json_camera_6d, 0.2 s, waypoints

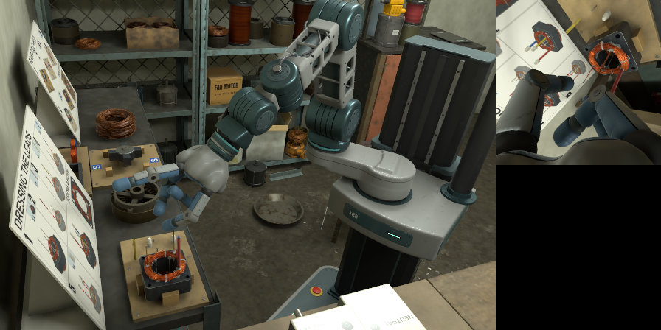R -159 97 817, -64 76 9, 50 50 -70, 26, tips 0 -22 157, -24 0 98, 0 22 158, -124 0 138. Base. Camera 704, 8 -84 -53
{"arm": {"position": [-0.159, 0.097, 0.817], "rotation": [0.579, 0.410, 0.705, 0.499, 0.505, -0.704], "gripper": 0.026, "thumb": [0.000, -0.022, 0.157], "index": [-0.024, 0.000, 0.098], "middle": [0.000, 0.022, 0.158], "ring": [-0.124, 0.000, 0.138]}, "base": [0.000, 0.000, 0.000]}

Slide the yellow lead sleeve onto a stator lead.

{"arm": {"position": [-0.186, 0.101, 0.850], "rotation": [0.533, 0.327, 0.781, 0.629, 0.465, -0.624], "gripper": 0.026, "thumb": [0.000, -0.023, 0.156], "index": [-0.023, 0.000, 0.098], "middle": [0.000, 0.023, 0.158], "ring": [-0.124, 0.000, 0.138]}, "base": [0.000, 0.000, 0.000]}
